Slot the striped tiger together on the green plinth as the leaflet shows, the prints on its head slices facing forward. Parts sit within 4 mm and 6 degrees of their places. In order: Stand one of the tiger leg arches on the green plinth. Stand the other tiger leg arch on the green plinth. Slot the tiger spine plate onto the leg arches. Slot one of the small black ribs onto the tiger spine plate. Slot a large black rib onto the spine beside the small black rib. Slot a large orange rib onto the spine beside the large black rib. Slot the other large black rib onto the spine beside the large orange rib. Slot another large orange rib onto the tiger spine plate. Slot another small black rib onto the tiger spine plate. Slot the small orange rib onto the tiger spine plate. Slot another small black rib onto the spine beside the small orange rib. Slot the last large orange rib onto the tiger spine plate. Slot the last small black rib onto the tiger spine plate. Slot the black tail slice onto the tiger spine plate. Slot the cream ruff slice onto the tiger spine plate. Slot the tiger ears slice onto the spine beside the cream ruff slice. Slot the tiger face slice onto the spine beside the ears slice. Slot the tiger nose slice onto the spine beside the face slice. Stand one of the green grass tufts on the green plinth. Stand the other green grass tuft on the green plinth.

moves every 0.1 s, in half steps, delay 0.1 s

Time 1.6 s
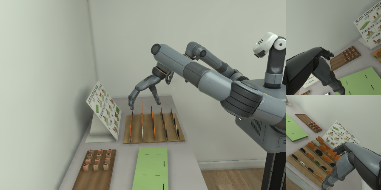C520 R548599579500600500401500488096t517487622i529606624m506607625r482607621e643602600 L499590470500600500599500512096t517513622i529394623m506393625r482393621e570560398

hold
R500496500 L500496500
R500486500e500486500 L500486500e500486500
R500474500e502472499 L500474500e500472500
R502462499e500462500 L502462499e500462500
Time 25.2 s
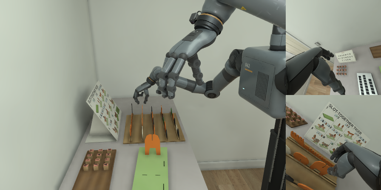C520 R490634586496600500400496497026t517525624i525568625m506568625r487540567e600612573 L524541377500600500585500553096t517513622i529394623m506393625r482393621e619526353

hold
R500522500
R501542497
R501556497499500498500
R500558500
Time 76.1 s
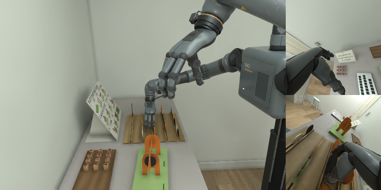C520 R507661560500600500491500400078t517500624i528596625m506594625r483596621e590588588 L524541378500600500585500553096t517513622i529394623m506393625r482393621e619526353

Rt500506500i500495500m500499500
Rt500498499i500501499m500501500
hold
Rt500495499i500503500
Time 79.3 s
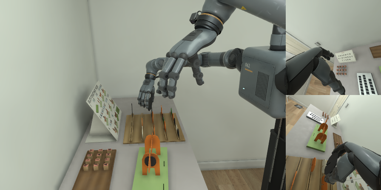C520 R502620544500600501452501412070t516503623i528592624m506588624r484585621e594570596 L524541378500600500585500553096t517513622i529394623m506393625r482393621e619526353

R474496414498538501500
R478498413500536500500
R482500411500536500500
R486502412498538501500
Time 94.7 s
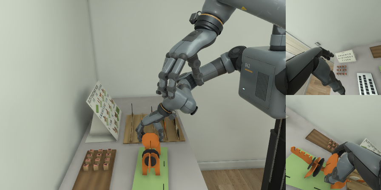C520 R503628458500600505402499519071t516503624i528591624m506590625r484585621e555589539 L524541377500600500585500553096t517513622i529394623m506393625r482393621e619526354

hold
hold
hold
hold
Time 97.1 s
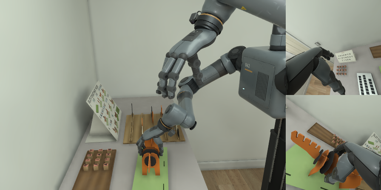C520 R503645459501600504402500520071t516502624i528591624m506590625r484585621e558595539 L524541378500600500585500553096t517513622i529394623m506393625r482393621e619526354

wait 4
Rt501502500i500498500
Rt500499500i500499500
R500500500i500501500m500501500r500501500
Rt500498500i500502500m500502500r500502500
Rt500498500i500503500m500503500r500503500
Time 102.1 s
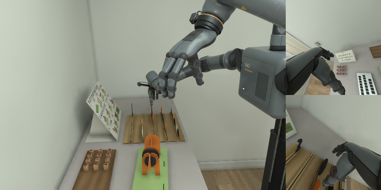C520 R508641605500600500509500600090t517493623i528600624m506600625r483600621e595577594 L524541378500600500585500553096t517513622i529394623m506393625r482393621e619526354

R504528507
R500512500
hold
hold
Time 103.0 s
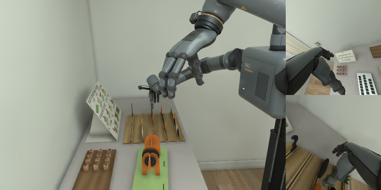C520 R509648607500600500510500600084t517496624i528597624m506597625r483597621e595579594 L524541378500600500585500553096t517513622i529394623m506393625r482393621e619526354

R497536499t500504501i500496501m500498500r500499500
R499536498t500499500i500499500m500498500
R500534500i500501500
R500530500
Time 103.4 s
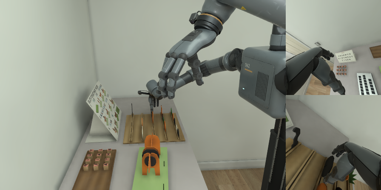C520 R508656607501600500510499600079t517500624i528594625m506596625r483596621e593583592 L524541378500600500585500553096t517513622i529394623m506393625r482393621e619526354

R501526502i500501500
R500516500500498500500
hold
hold
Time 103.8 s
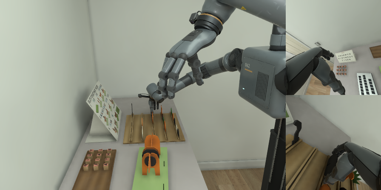C520 R508661607501600501509499600080t517499624i528595625m506596625r483596621e593586590 L524541378500600500585500553096t517513622i529394623m506393625r482393621e619526354

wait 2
Rt500503500i500496500m500495500r500495500
hold
Rt500503500i500496500m500495500r500495500
Rt500503500i500496500m500495500r500495500
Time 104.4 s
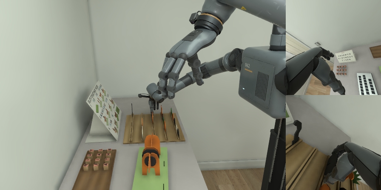C520 R508661607501600501509499600074t517501624i528592625m506591625r483591621e593586590 L524541378500600500585500553096t517513622i529394623m506393625r482393621e619526354

Rt500499500i500500499m500500499r500495500
Rt500501500i500499500m500501500
hold
Rt500503500i500498500m500499500r500498500
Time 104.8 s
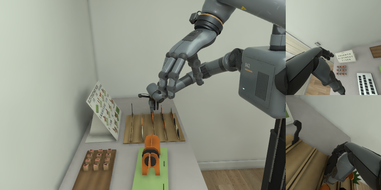C520 R508661607501600501509499600073t517501624i528591624m506590624r484586621e593586590 L524541378500600500585500553096t517513622i529394623m506393625r482393621e619526354

Ri500498500
hold
Ri500497500m500499500r500499500
R500492500
R500478500
R502454499
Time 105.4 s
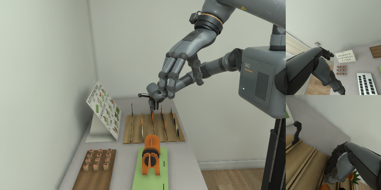C520 R508659607501600501509499600071t517501624i528590624m506589624r484584621e593586590 L524541378500600500585500553096t517513622i529394623m506393625r482393621e619526354

R501428497e508462518
R501408496500496500500e509450522
R498400488500486500500e514444523
R497404478500478500500
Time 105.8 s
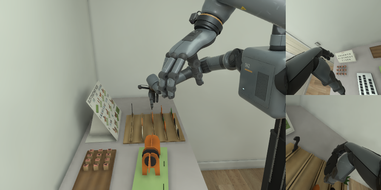C520 R508643606500600501506499600071t517501624i528590624m506588624r484584621e595578594 L524541378500600500585500553096t517513622i529394623m506393625r482393621e619526354

R493414465499470498500
R488426451499464498500
R484440438500462500500
R483452428500464500500
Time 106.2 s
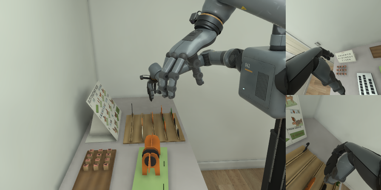C520 R506625598500600501483499599071t517501624i528590624m506588624r484584621e598568598 L524541378500600500585500553096t517513622i529394623m506393625r482393621e619526354

R480464420500464500500
R479476416500464500500
R478486414499464498500e480508492
R478494414500464500500e478510490
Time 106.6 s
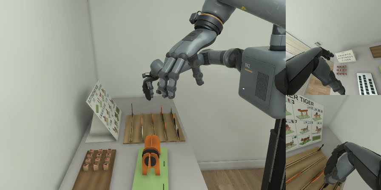C520 R502618580500600502457499590071t517501624i528590624m506588624r484584621e596566597 L524541378500600500585500553096t517513622i529394623m506393625r482393621e619526354

R480498412498464501500
R482500413498464501500
R482500413500462500500
R484502413500462500500
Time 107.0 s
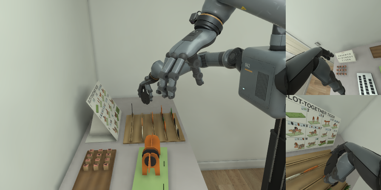C520 R498618561500600502434499575071t517501624i528590624m506588624r484584621e591570594 L524541377500600500585500553096t517513622i529394623m506393625r482393621e619526354

R487500409498464501500
R490500411500464500500
R494500411500464500500e473512482
R496500411498464501500e475510483
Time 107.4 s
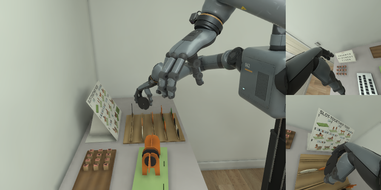C520 R495618542500600502416499554071t517501624i528590624m506588624r484584621e585575590 L524541378500600500585500553096t517513622i529394623m506393625r482393621e619526354

R498500410498464501500e472514478
R500500410500464500500e470516474
R503500406500466500500e469518470
R506502401498474501500e462520462
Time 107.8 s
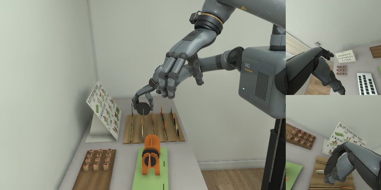C520 R495618522499600502404499529071t517501624i528590624m506588624r484584621e579578585 L524541378500600500585500553096t517513622i529394623m506393625r482393621e619526354

R511502398498484501500
R513500397500492500500
R514500396
R516502396
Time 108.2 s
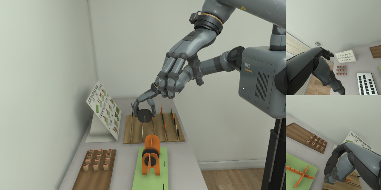C520 R497618500499600502402499518071t517501624i528590624m506588624r484584621e570583575 L524541378500600500585500553096t517513622i529394623m506393625r482393621e619526354

R517506398e457516426
R517510398e460512423
R517514398e467514418
R516524408498500501500e478516425
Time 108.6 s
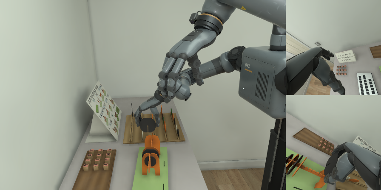C520 R501620477499600502402499519071t517501624i528590624m506588624r484584621e560587558 L524541378500600500585500553096t517513622i529394623m506393625r482393621e619526354

R514538426e487516441
R508540453
R502532480
R501520497
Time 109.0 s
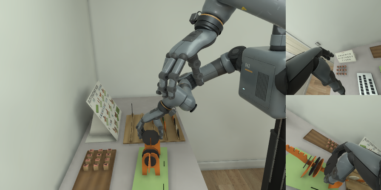C520 R503627463499600501402499519071t517501624i528590624m506588624r484584621e557591545 L524541377500600500585500553096t517513622i529394623m506393625r482393621e619526354

hold
R501502502
hold
hold
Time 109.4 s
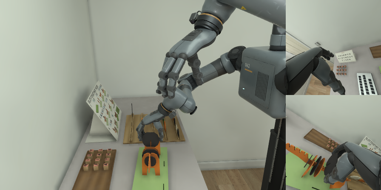C520 R503629463499600501402499519071t517501624i528590624m506588624r484584621e557592545 L524541378500600500585500553096t517513622i529394623m506393625r482393621e619526354

hold
hold
R501504502499500498500
R501508502499502496500
R500514500
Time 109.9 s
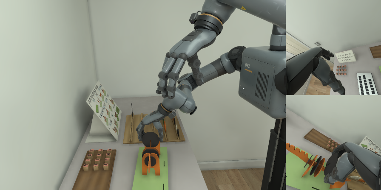C520 R503629463499600501402499519071t517501624i528590624m506588624r484584621e557592545 L524541378500600500585500553096t517513622i529394623m506393625r482393621e619526354

R500518500
R500520500
R501518502
R501518502
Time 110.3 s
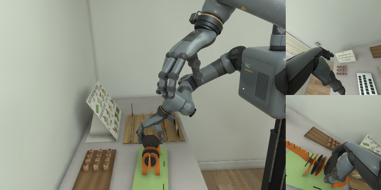C520 R503633463500600500402500519071t517501624i528590624m506588624r484584621e558593545 L524541377500600500585500553096t517513622i529394623m506393625r482393621e619526354

R500518500
R500518500
R500520500
R500520500
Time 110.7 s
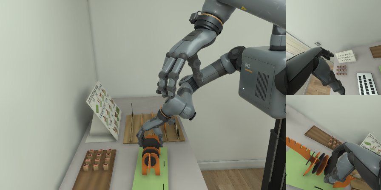C520 R503637463500600500402500519071t517501624i528590624m506588624r484584621e559595545 L524541378500600500585500553096t517513622i529394623m506393625r482393621e619526354

R500520500
R501520502
R501518502
R500518500
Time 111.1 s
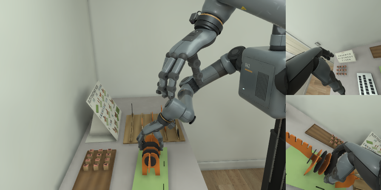C520 R503642463500600500402500519071t517501624i528590624m506588624r484584621e560596544 L524541377500600500585500553096t517513622i529394623m506393625r482393621e619526354

R500518500
R500512500e498498501
R500506500
hold
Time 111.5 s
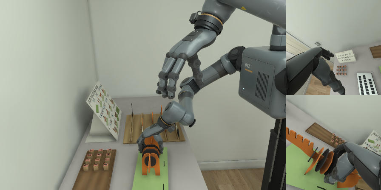C520 R503645463500600500402500519071t517501624i528590624m506588624r484584621e560597544 L524541377500600500585500553096t517513622i529394623m506393625r482393621e619526354

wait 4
Rt500502500i500499500
Rt500501500i500500501
Rt500499500i500501500m500501500r500501500
Rt500498500i500502500m500502500r500502500
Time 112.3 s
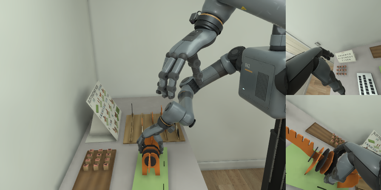C520 R503645463500600500402500519072t517501624i528591625m506588624r484584621e560597544 L524541377500600500585500553096t517513622i529394623m506393625r482393621e619526354

Rt500497500m500503500r500503500
Rt500497500i500503500m500504500r500504500
Rt500492500i501508500m500510500r499514500
Rt500492499i501509500m500512500r499513500
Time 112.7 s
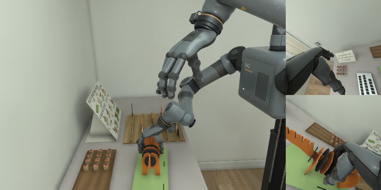C520 R503645463500600500402500519079t516497624i528594624m506592624r484588621e560597544 L524541377500600500585500553096t517513622i529394623m506393625r482393621e619526354

Rt501495499r499510500
Ri500503500m500504500r499506500
Ri500501500
hold
hold
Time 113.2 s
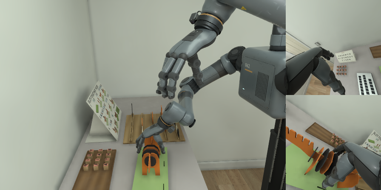C520 R503645463500600500402500519096t517491623i529603624m506603624r482603621e560597544 L524541377500600500585500553096t517513622i529394623m506393625r482393621e619526354

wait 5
R500492500
R500478500
R500460500
R501444502
R501444516
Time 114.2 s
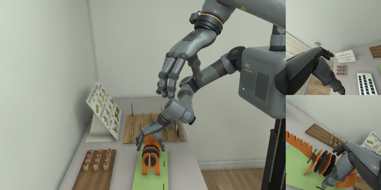C520 R503641463500600500402500519096t517491623i529603624m506603624r482603621e559595545 L524541377500600500585500553096t517513622i529394623m506393625r482393621e619526354

R504460543
R505478572e515484565
R506490595
R506496609
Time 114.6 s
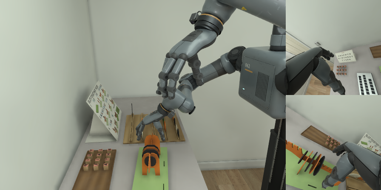C520 R504632472500600500402500519096t517491623i529603624m506603624r482603621e560592553 L524541377500600500585500553096t517513622i529394623m506393625r482393621e619526354

R509500611
R508502609502502499500e551474586
R508504607501508502500e553468579
R506504601499518503500
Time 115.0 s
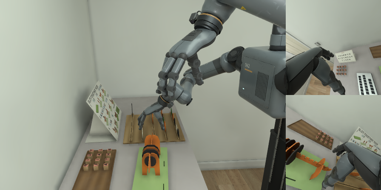C520 R505631496500600500402500520096t517491623i529603624m506603624r482603621e571588573 L524541378500600500585500553096t517513622i529394623m506393625r482393621e619526354

R506504589497528503500
R505502578497536503500
R505502572497538503500
R504502570497538503500
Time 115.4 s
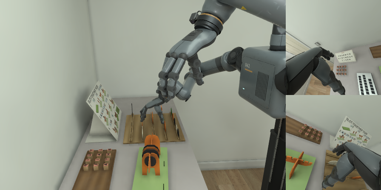C520 R506632516498600498408498538096t517491623i529603624m506603624r482603621e581585584 L524541378500600500585500553096t517513622i529394623m506393625r482393621e619526354

R504504570497538503500
R505504572497540505500e523486520
R505502572497538505500
R504502570497538503500
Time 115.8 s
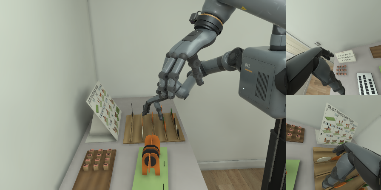C520 R507633531494600496423497564096t517491623i529603624m506603624r482603621e587583589 L524541377500600500585500553096t517513622i529394623m506393625r482393621e619526354

R506502570497538503500
R506502570497538505500
R505502572497538505500
R504504570497538503500
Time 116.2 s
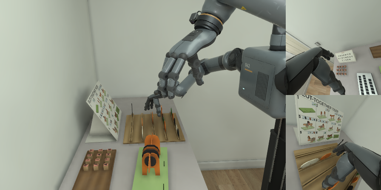C520 R508633547489599496444497583096t517491623i529603624m506603624r482603621e592581592 L524541377500600500585500553096t517513622i529394623m506393625r482393621e619526354

R504504570497538503500e516490510
R506506570497536503500e516488510
R506508570497538505500e515494508
R505512568497538505500
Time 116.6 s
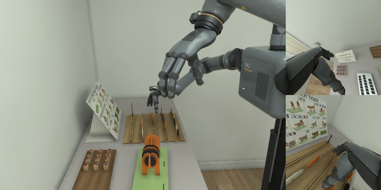C520 R509634562486599497470499595096t517491623i529603624m506603624r482603621e596579594 L524541378500600500585500553096t517513622i529394623m506393625r482393621e619526354

R503514568497538505500
R505524566497536503500
R503538562497532503500
R502544546497524503500
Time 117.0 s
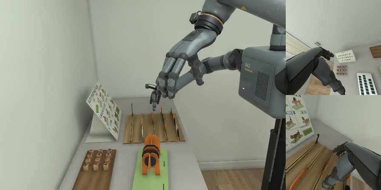C520 R509638577482598499498501600096t517491623i529603624m506603624r482603621e599580595 L524541377500600500585500553096t517513622i529394623m506393625r482393621e619526354

R501540523499512503500
R502526506
R502512499502502499500
hold
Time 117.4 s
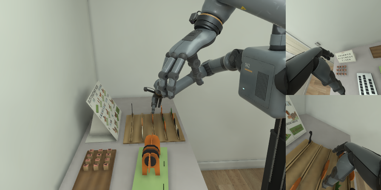C520 R510646583480598499509503600096t517491623i529603624m506603624r482603621e600583594 L524541378500600500585500553096t517513622i529394623m506393625r482393621e619526354

hold
hold
hold
R496518501500498500500t500508501i499494500m500495500r500496500
R496540499e496510495
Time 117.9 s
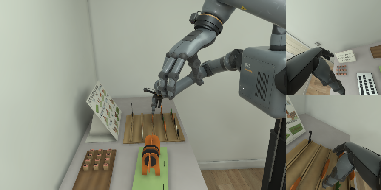C520 R510647583480598500510502599096t517491623i529603624m506603624r482603621e599584593 L524541378500600500585500553096t517513622i529394623m506393625r482393621e619526354

R497552499i500495500m500495500r500496500
R498554501499500503500m500499500r500495500
R500546500t500508501i500495501m500497500
R503532501t499501500i500498500m500499500
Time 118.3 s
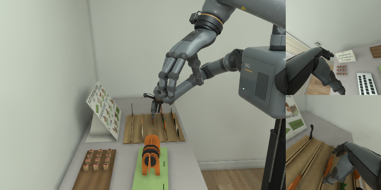C520 R509656583480598499509502600082t517499624i528596625m506598624r483598621e598588592 L524541377500600500585500553096t517513622i529394623m506393625r482393621e619526354

R500514500t499498500m500498500
R500504500
R500500500i500501500
hold
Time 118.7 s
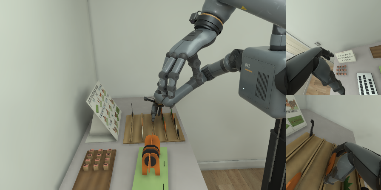C520 R509661583479598499509503600080t517499624i528594625m506596624r483595621e598590591 L524541378500600500585500553096t517513622i529394623m506393625r482393621e619526354

hold
R501500502502500499500t500501500i500497500m500497500r500498500
R501502504t500507500i500495500m500495500r500496500
Rt500508500i500495500m500495500r500496500
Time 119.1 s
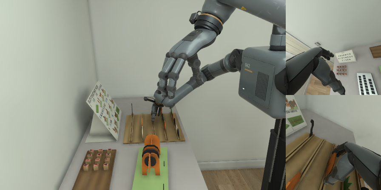C520 R509661583480598500509502600080t516498624i528594625m506595624r483595621e598590590 L524541378500600500585500553096t517513622i529394623m506393625r482393621e619526354

Rt500503499i500495500m500495500r500496500
Rt501499500i500498500m500499500r501494500
Rt501500500m500501500
Rt501504500i500497500m500499500r500495500
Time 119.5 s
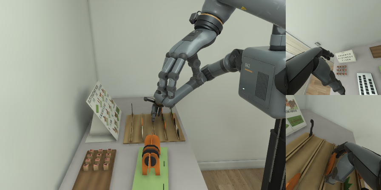C520 R509661584480598500509502600072t516501623i528591625m506589624r484589621e598590590 L524541378500600500585500553096t517513622i529394623m506393625r482393621e619526354

Rt500505500r500496500
R502496499
R502486499
R500470500
